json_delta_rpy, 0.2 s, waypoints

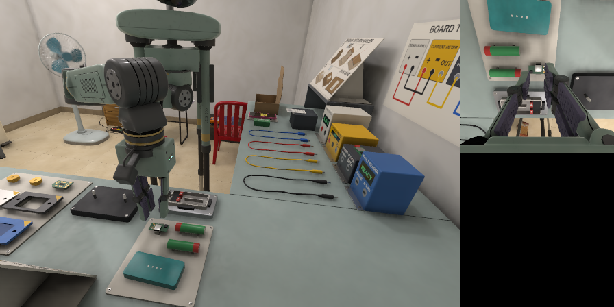R 797 -44 927, 0 0 -100, -33 -94 0, 22. Base. Camera 1161 16 1241, -86 21 -47, 21 98 5

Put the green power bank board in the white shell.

{"arm": {"position": {"x": 4.6, "y": -2.8, "z": -22.4}, "rotation": {"roll": -0.1, "pitch": -0.1, "yaw": 0.4}}}
